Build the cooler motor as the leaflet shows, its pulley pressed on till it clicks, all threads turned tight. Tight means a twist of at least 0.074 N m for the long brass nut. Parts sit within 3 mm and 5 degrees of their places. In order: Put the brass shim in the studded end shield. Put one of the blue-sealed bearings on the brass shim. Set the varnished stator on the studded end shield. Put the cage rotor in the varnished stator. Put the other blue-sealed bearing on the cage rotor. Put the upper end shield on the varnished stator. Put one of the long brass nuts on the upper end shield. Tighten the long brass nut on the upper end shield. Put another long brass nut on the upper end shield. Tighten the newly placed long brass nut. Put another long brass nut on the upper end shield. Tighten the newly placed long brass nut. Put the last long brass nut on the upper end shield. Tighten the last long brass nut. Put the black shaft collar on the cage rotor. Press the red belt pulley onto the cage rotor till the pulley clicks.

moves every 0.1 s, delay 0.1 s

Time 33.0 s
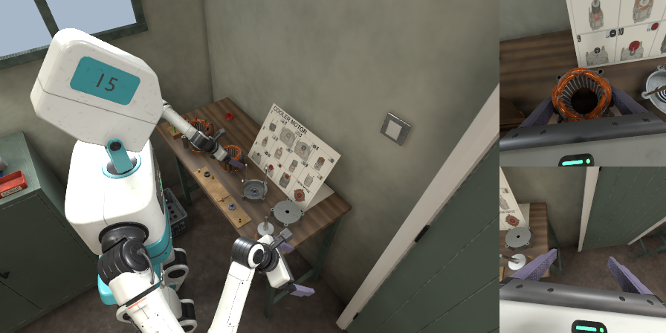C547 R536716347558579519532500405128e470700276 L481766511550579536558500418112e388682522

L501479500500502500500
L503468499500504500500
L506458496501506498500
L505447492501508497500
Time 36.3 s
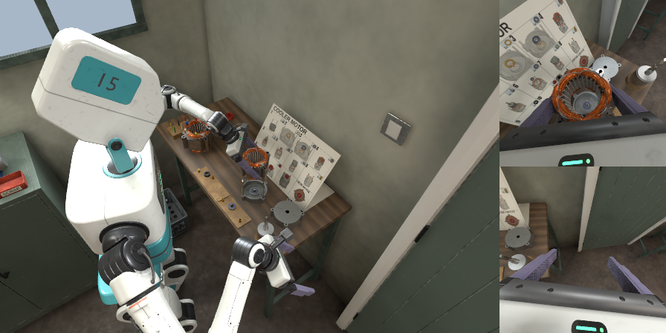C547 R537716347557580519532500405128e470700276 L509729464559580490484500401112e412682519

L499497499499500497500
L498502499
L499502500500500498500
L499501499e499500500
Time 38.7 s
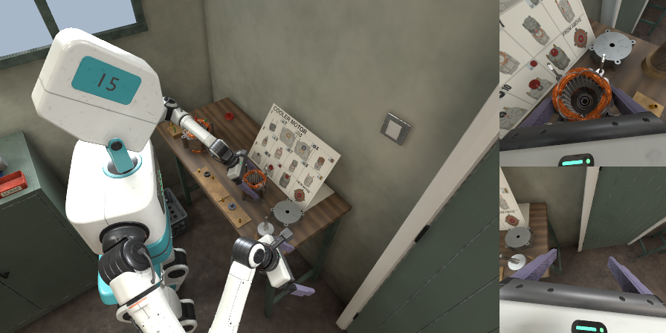C547 R537716347557580519532500405128e470700276 L509763464561579490484500401112e410695516

Le499497501
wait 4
L500490501
hold
hold
L502497500500500499516
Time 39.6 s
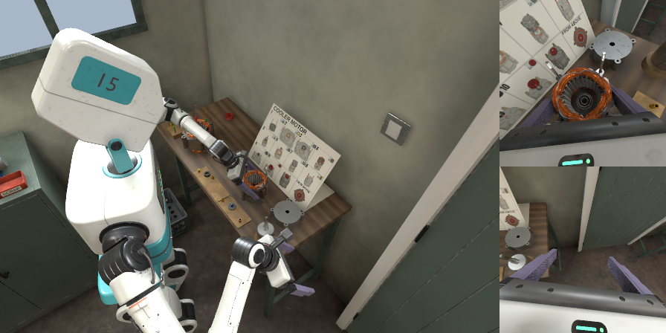C547 R537716347558580519532500405128e470700276 L509763464561579490484500401112e410695516

hold
hold
hold
L496501501500500500500
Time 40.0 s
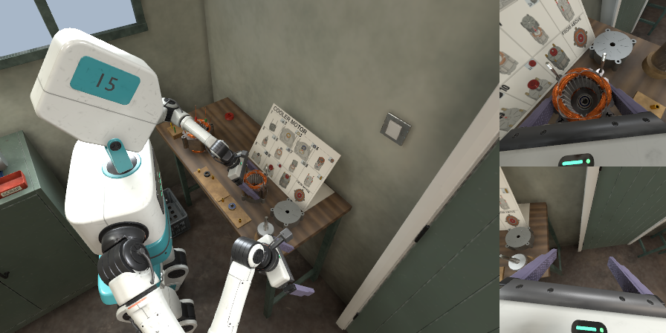C547 R536716347558579519532500405128e470700276 L511762463562578490483500401120e410695515

L496505501
L497501501
L498494500
L499482500
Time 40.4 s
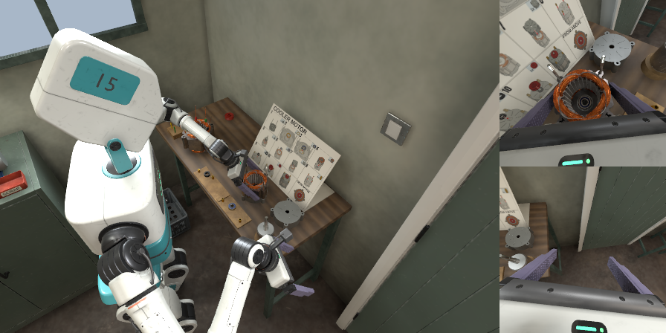C547 R536716347558579519532500405128e470700276 L510762464562577489483500401128e409695516

L500469500e502485505
L500460498e504481505
L500454495
L501455486
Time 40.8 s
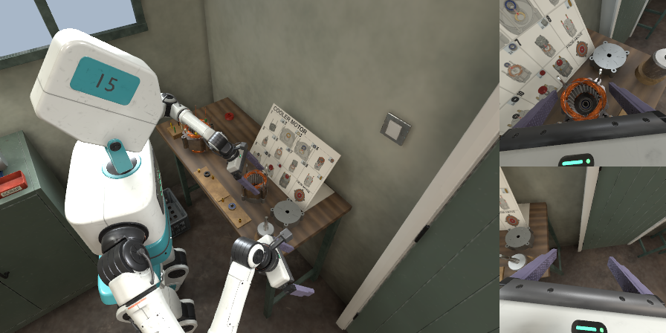C547 R536716347558579519532500405128e470700276 L510749463562578490483500401128e410689518

L503461473
L505468462500502500460
L505475456500503500460
L505482453500504500460e539499482
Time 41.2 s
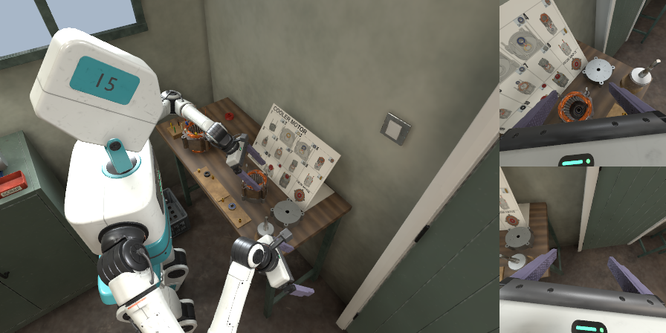C547 R536716347558579519532500405128e470700276 L511732453562578489482500402128e419687516

L506486451500505500500
L506489450500505500460
L506490450500504500460
L506489450500504500460
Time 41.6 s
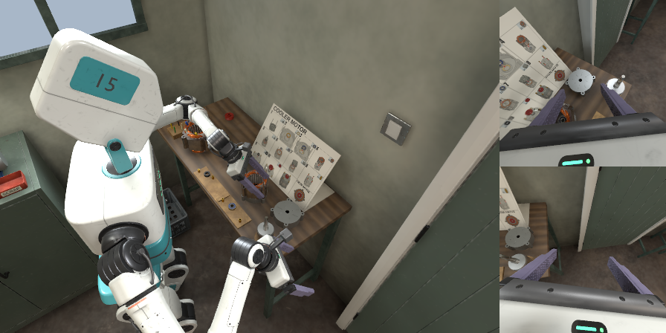C547 R536716347558579519532500405128e470700276 L513726431561578485476500403088e436687506

L505490450499505500460
L505491455499504500460
L504494463500503500474
L503500473500503499500
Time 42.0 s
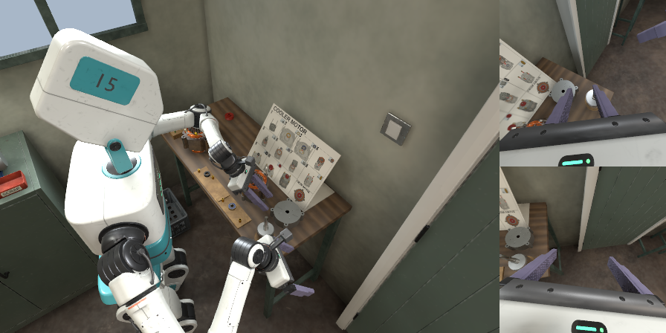C547 R536716347558579519532500405128e470700276 L515722413560578482471500404050e451687492

L501508486e505502491
L500513496
L500511499
L500507500
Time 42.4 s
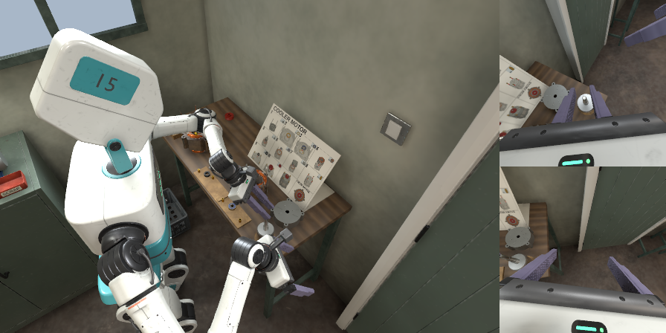C547 R536716347558579519532500405128e470700276 L516724403560578480468501405035e454688486

hold
hold
L500500500
hold
hold
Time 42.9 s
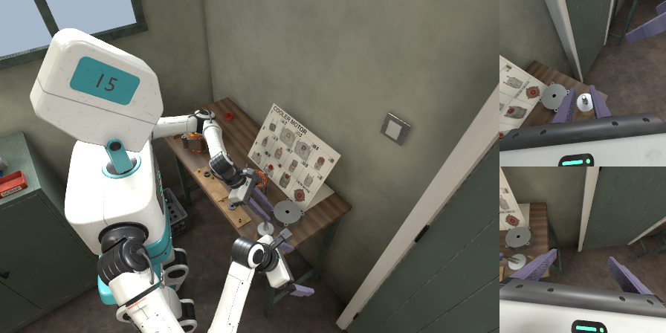C547 R536716347558579519532500405128e470700276 L516726403560577480468500405035e454689487

hold
hold
L500502500
L499504500
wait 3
